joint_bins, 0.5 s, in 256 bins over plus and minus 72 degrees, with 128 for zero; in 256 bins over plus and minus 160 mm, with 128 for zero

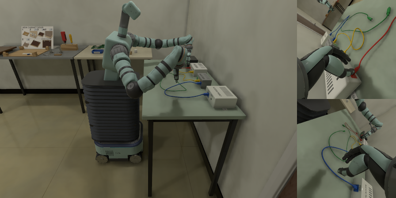R joints 32 65 17 108 148 -127 -4, 446 -349 940, 10 -1 -100, 14 99 0, 26, tips 13 20 105, 20 58 105, 5 59 106. L joints 79 44 -38 62 132 -105 -34, 631 166 880, 5 -1 -100, 9 100 0, 22, tips 13 -22 104, 20 -57 105, 5 -57 105. Torso joints 151. Base. Camera 259 -1290 1343, 2 87 -50, 100 -2 0

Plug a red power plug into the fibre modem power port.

128 128 128 128 128 128 128 82 128 128 128 128 128 128 128 128 128 126 126 127 125 124 132 129 54 128 127 128 127 130 128 128 129 128 128 128 128 128
